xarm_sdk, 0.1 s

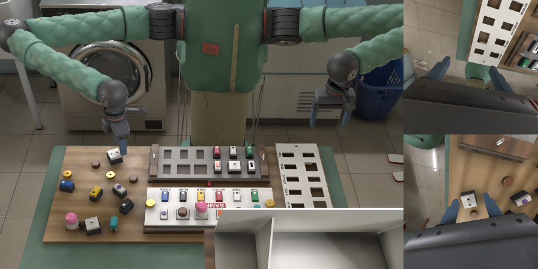R 639 -314 81, 0 1 -100, 88 47 0, 56. L 592 341 182, 0 0 -100, 7 -100 0, 90. Base. Camera 1801 -3 1232, -73 -3 -68, -6 100 2
right.set_servo_cartesian([638.6, -313.7, 81.1, 179.9, -0.4, 118.1])
right.set_gripper_position(431)
left.set_servo_cartesian([591.6, 341.4, 181.6, -180.0, 0.2, 4.3])
left.set_gripper_position(695)
base.move(0.0, 0.0, 0.0)

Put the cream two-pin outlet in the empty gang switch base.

right.set_servo_cartesian([641.7, -335.2, 67.6, 180.0, -0.4, 119.6])
left.set_servo_cartesian([591.8, 341.4, 181.9, -179.9, 0.2, 4.3])
